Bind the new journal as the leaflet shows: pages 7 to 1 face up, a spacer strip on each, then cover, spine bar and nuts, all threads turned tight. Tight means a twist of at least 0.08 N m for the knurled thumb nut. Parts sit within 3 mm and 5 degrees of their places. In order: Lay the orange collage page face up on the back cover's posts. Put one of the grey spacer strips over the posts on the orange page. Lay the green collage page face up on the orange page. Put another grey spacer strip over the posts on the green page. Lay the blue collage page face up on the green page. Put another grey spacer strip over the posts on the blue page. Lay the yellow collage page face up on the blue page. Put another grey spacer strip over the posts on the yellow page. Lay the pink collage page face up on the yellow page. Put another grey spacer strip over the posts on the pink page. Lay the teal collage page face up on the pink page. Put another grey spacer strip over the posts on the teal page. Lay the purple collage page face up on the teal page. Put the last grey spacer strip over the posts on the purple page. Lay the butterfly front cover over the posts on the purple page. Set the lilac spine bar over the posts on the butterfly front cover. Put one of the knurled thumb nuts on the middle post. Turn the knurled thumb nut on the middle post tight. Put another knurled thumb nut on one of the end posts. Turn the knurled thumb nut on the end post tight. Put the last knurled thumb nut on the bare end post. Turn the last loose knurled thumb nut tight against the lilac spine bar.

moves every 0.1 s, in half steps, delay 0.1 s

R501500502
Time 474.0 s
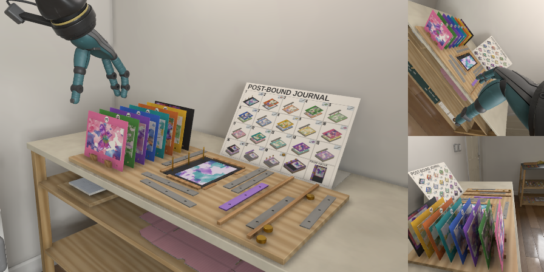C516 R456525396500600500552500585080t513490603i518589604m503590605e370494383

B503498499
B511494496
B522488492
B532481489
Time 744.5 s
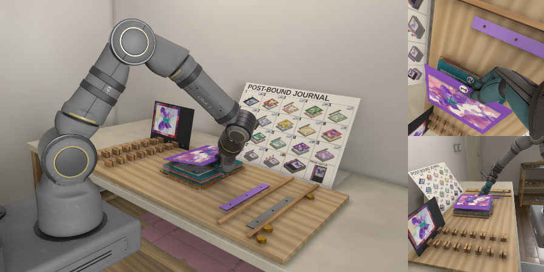C516 R514584487462521590518597485000t513536604i518543606m503544605e463504431

R500508500
hold
hold
hold
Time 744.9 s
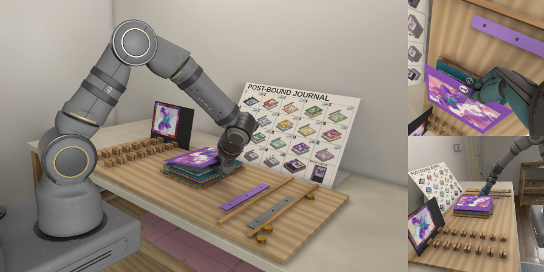C516 R514586487462521590518597485000t513536604i518543606m503544605e464504431

hold
hold
R500496500496500493500
R499494503491500489500
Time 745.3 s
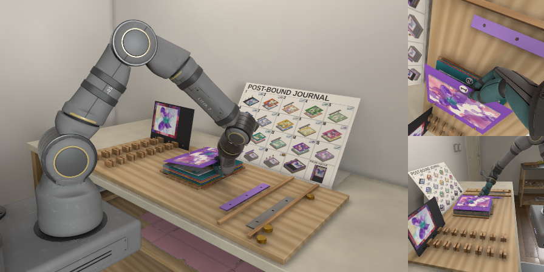C516 R514586487462521590518597485000t513536604i518543606m503544605e464504431

hold
R499496503
hold
hold
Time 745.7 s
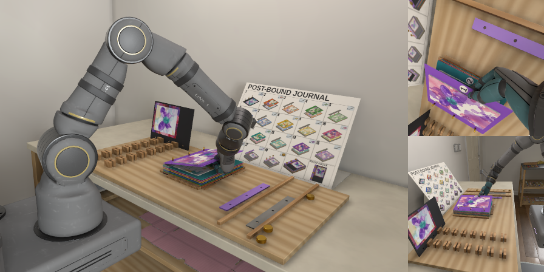C516 R514586487463526589522596481000t513536604i518543606m503544605e462503431

Rt505527486i498482491m501492496
Rt502510497i499494498m500497499
Rt500499500i500501500m500501500
Rt500499500i500501500
Rt500499500i500502500m500502500
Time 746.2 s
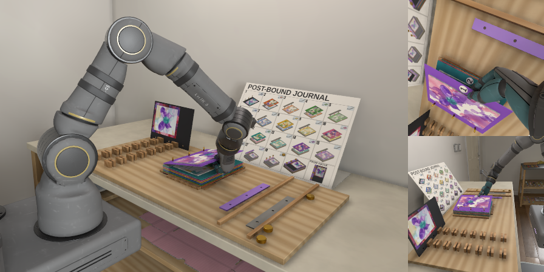C516 R514585487463527589522596481000t513534605i518544606m503544605e462503431

Rt500499500i500502500m500502500
Rt500495499i500507500m500506500
Rt500494499i500506499m500506500
Ri500504499
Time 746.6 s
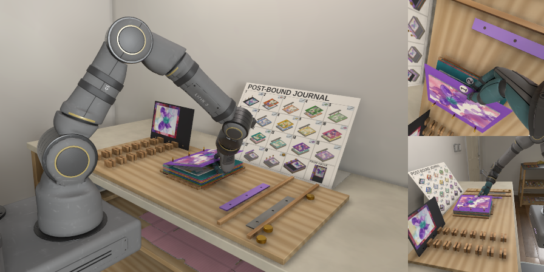C516 R514585487463527589522596481003t513532605i518548606m503548605e462503431

hold
R502500499m501500500
R507500493
R517498486
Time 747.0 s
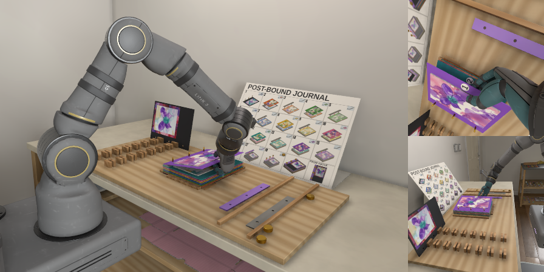C516 R514586487463527589522596481012t513527604i518552605m503552605e462503431

R523498480
R526496478
R524484478
R523466476
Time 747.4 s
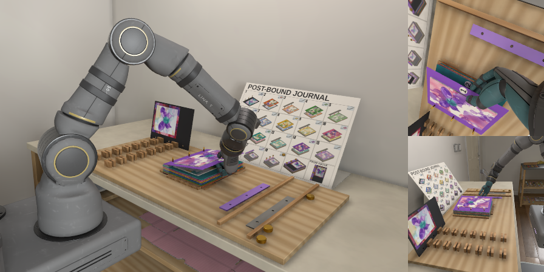C516 R517585484463527589522596481012t513527604i518552605m504552605e463504431

R516442473
R513428472
R509440480
R505464490
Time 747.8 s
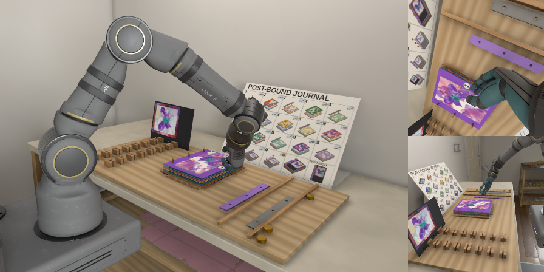C516 R520578480463527589522596481012t513527604i518552605m504552605e462502429

hold
hold
R500498500
hold
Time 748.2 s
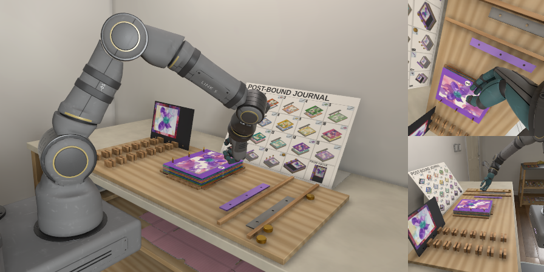C516 R520573479463527589522596481012t513527604i518552605m504552605e460502428

Rt500495500i500505500m500506500
Rt500489500i500511500m500511500
Rt500484500i500515500m500515500
Rt500482500i500517500m500517500
Rt500482500i500518500m500518500
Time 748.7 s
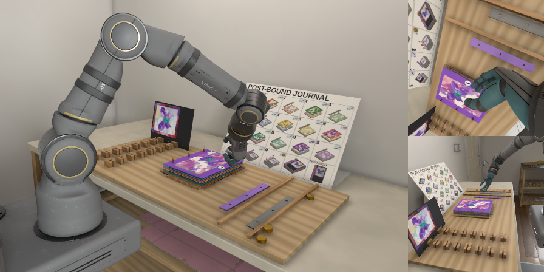C516 R520573479463527589522596481032t513517604i518562605m504562605e460502428

Rt500482500i500518500m500518500
Rt500483499i500516499m500517500
hold
hold
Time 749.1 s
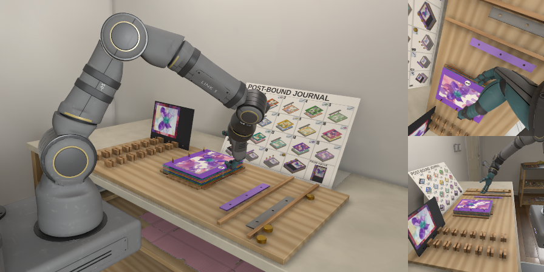C516 R520573479463527589522596481077t513495604i518586605m504584606e460502428

hold
Rt504502501i500503499
Rt527518502i501512495m500507499
Rt547544492i502520489m500516496
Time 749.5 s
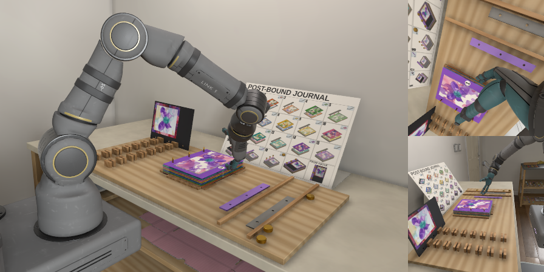C516 R520573479463527589522596481080t516491604i518590604m504590605e460502428

Rt545566475i504524483m500527489
Rt515575462i504523481m500530483
Rt488559466i503514487m500519488
Rm500509492
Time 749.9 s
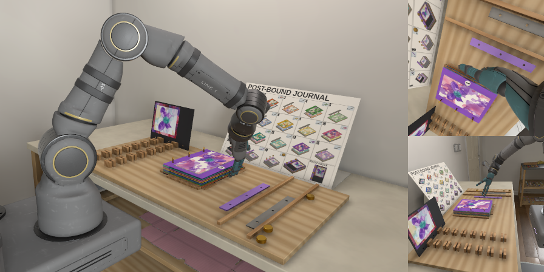C516 R520573479463527589522596481041t566565575i522616587m503622592e460502428

Rt486513493i499499501m500501498
Rt495497503i494481515m500483511
Rt495484510i491454524m500444515
Rt488471510i494434518m501418488
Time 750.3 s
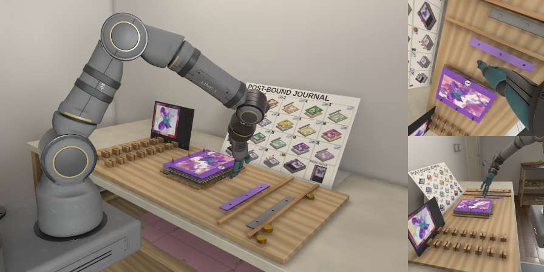C516 R520573479463527589522596481016t548583567i519608593m503615596e460502428

Rt478464502i498441506m502433465
Rt476469496m502468464
Rt484479494i500486497
Rt492489497i500496499m500498494
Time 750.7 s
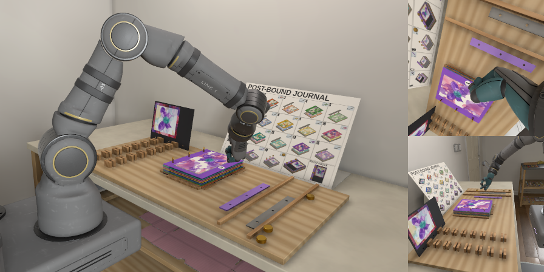C516 R520573479463527589522596481000t525546571i514544606m505537569e460502428

Rt496497497i501497499m500500495
R504502488496492491500t498499499m500500496
R508504464488482474500t499499499
R513508442480470461500t498499498i500499500
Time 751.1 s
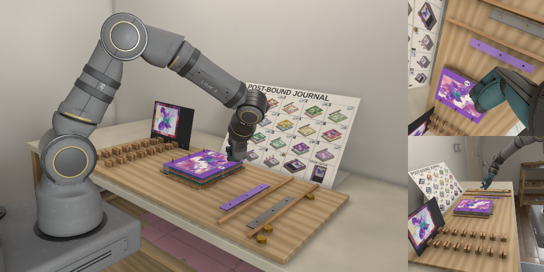C516 R520574478462528588525595480000t520538569i515540605m505537563e460501428

R515510431476464451500
R516510425475460450500
R516510425474460448500
R514510425474460448500
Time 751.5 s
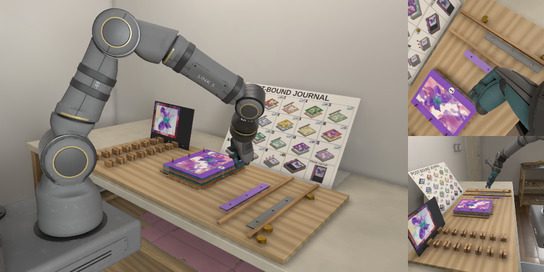C516 R522576467456549575552582477000t518538567i515540605m505537562e457500425

R514510425474460448500
R514510425474460448500
R514512425474460448500
R512512426473462446500
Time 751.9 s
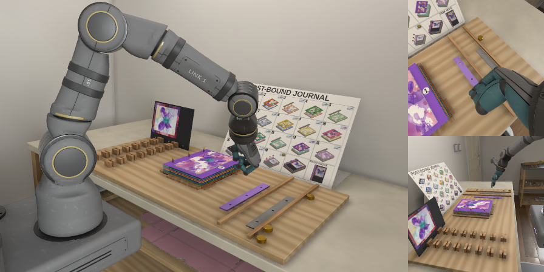C516 R525578454459571557578560481000t518538567i515540605m505537562e452498422

R511514424473462446500
R511514424472462449500
R511514424472460449500
R510514427474460448500
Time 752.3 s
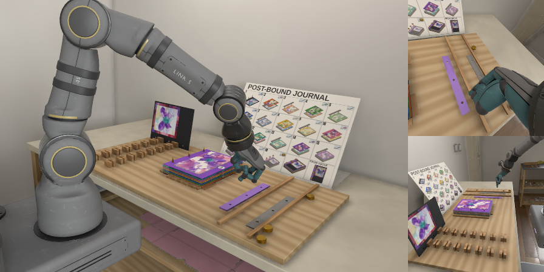C516 R527581441472589537594532493000t518538567i515540605m505537562e446496418

R509514425474460448500
R509514425474462448500
R509514425475462450500
R507522429474464452500
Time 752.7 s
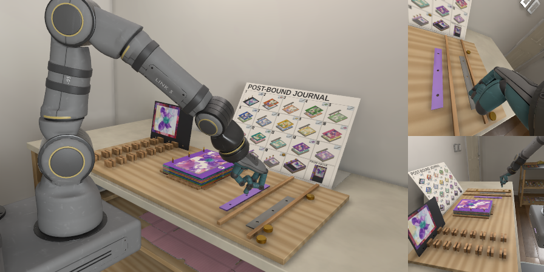C516 R529583431490597523599508510000t518538567i515540605m505537562e441495415

R507536436476468459500
R507550444478472462500
R507544455483480470500
R506528472
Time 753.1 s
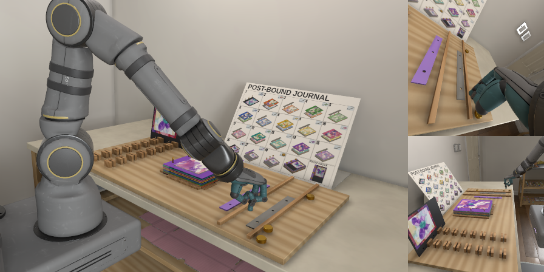C516 R530590419513599510594485530000t518538567i515540605m505537562e443495414

hold
hold
R502500499499500498500
hold
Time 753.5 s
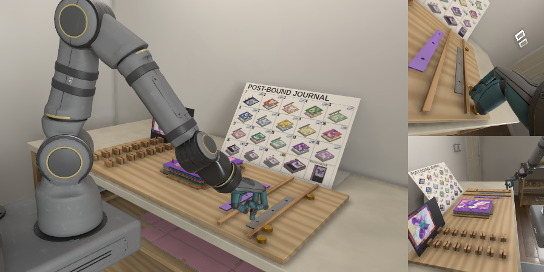C516 R531592416518598507592480534000t518538567i515540605m505537562e446495415

hold
hold
R501500502
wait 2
R501518502
R502534503
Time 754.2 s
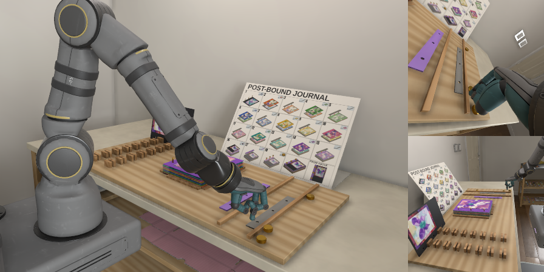C516 R531592416519598507592480534000t518538567i515540605m505537562e446495415

R504540502
R504534502
R501522502
hold
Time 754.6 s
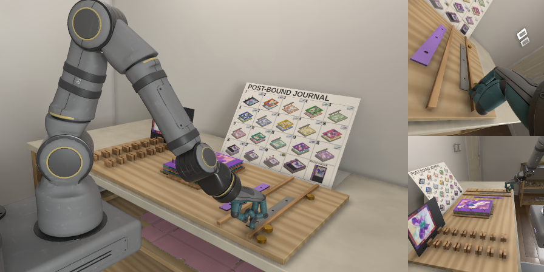C516 R531598416519598507592480534000t518538567i515540605m505537562e451497416

R500504500
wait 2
R505500504
R507500507
R505500518i500501500
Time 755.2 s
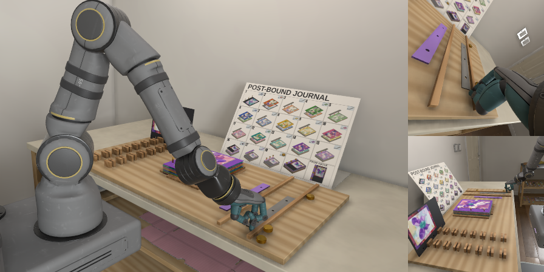C516 R531599416519598507592480534000t518538567i515540604m505537562e453497417

R499500529
R495500537
R493500538
R495500525
